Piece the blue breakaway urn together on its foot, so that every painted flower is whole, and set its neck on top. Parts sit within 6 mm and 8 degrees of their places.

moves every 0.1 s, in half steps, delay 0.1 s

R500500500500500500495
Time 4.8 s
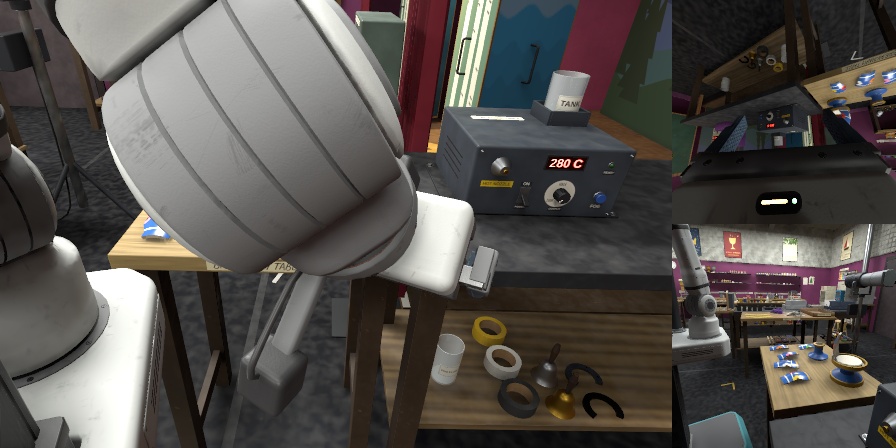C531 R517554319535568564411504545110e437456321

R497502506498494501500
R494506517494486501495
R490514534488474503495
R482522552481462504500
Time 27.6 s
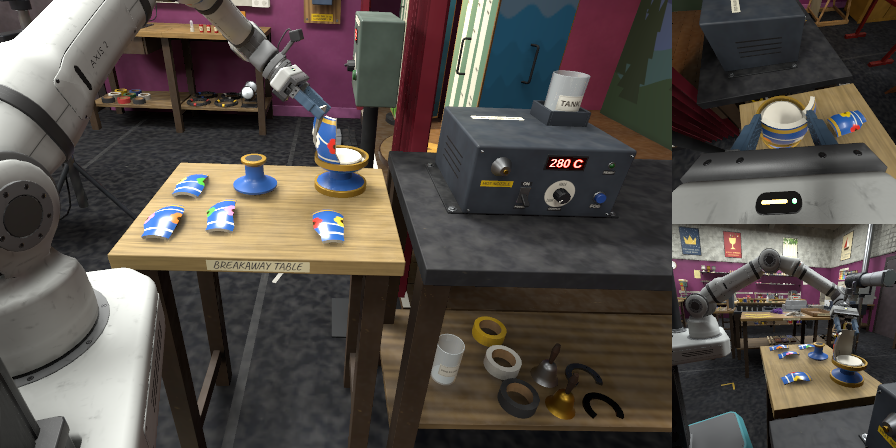C531 R499574490577561480484489402063e436501418

hold
hold
hold
R500500500500500500510
R500500500500500500509
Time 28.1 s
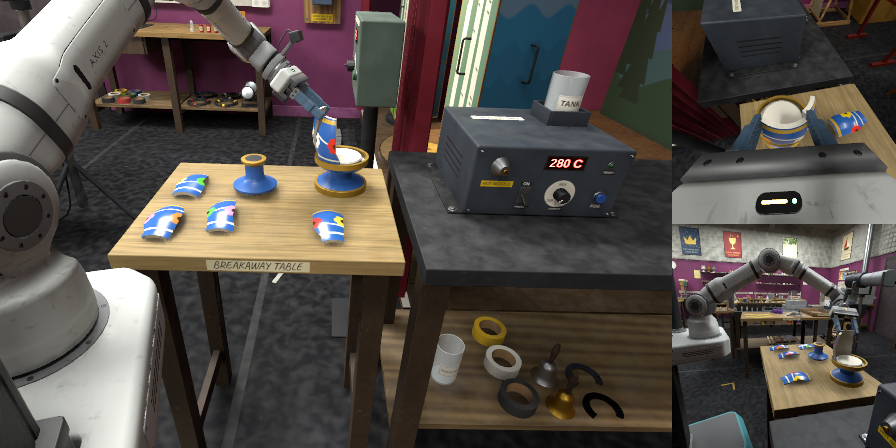C531 R499574490577561480484489402066e436501418

hold
hold
R491500501
R477502504
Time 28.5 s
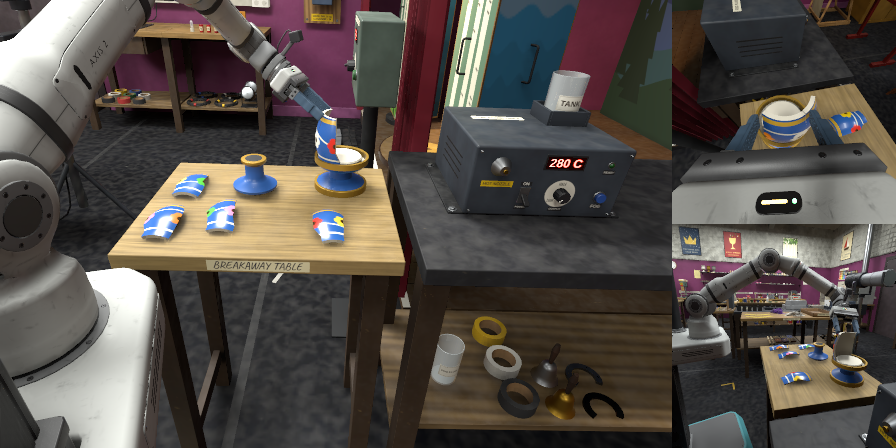C531 R498574490577561480484489402072e436502418

R468502500
R464504491
R470504480
R480504470
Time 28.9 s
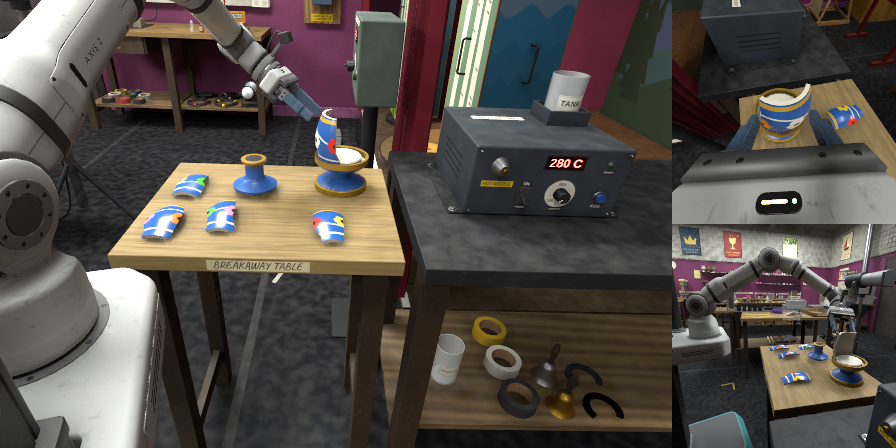C531 R491575488577561480484489402072e432499418

R496502473
R510502481
R518500492
R519500496
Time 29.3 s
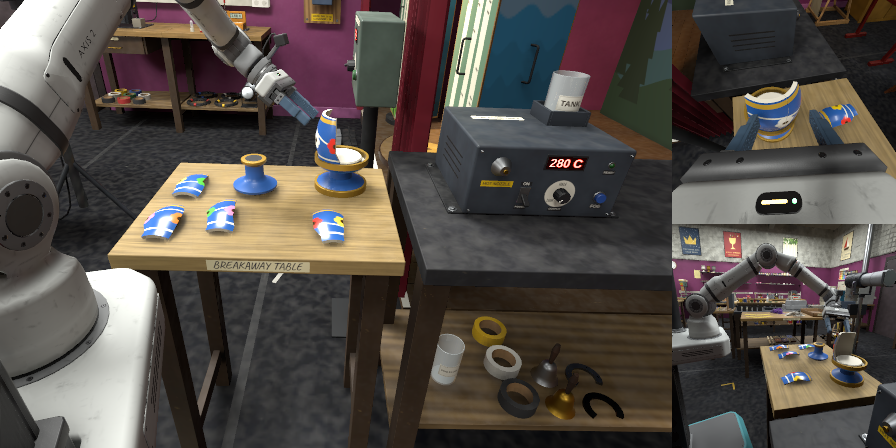C531 R492575484577561481484489402072e432496416

R514500496
hold
hold
hold
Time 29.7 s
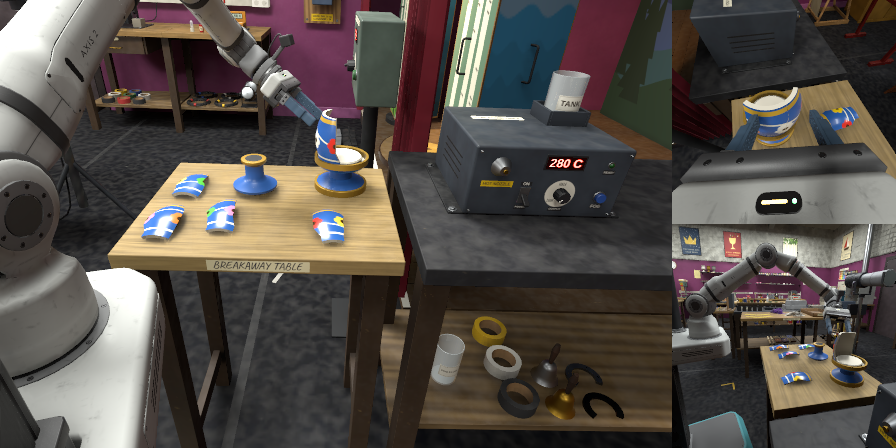C531 R494576484577561480484489402072e434496415

R496474500
R491454501500500500505
R483466494501492502500
R474496487500482504500
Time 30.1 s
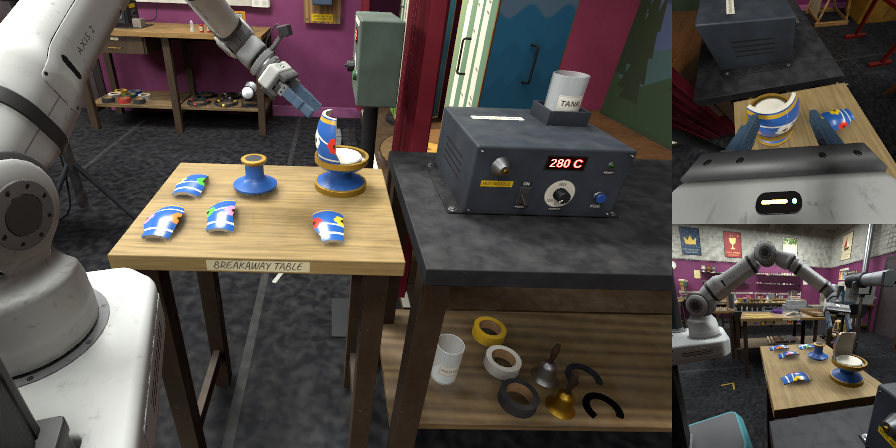C531 R493570484577561481484489402073e433494414

R455518475498472508500
R436530466497464511500
R418536455494456513500
R410542448492450514500
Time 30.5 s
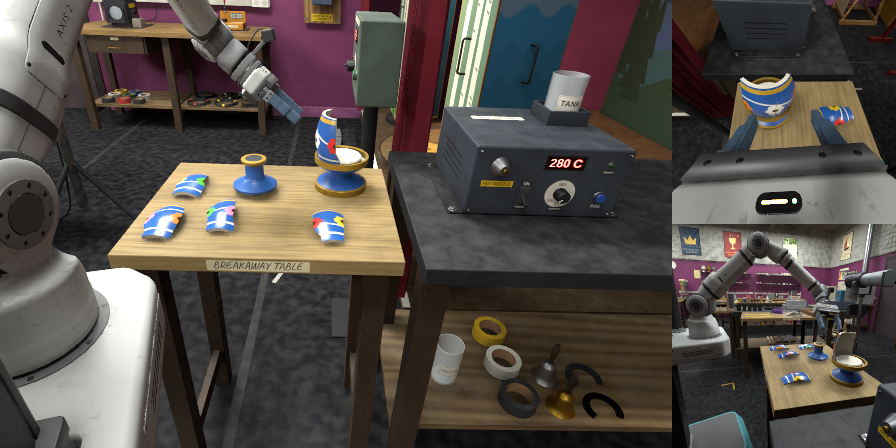C531 R482574478576565497507487401077e429484406

R406544446491444517500
R403546445491440517500
R403546445489436518500
R402546446487434517500
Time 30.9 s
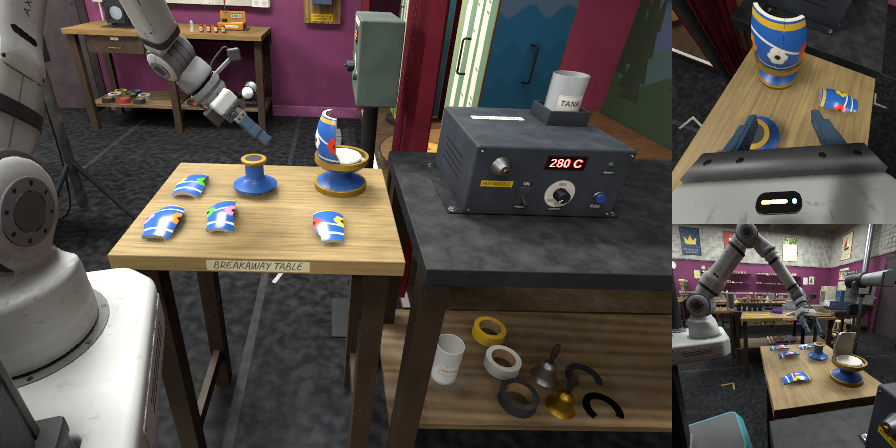C531 R462584467564574522549484414077e422473394

R403546445487434517500
R404546447484436516500
R406546446480436514500
R408544449481436511500
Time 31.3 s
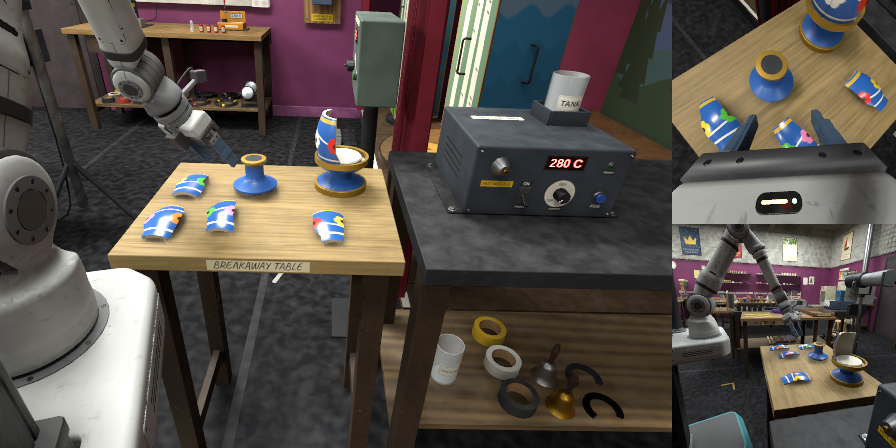C531 R441593455540583539584484448077e419466384

R412542452481440511500
R419538457483444510500
R433532465483452507500
R449528472487460505500
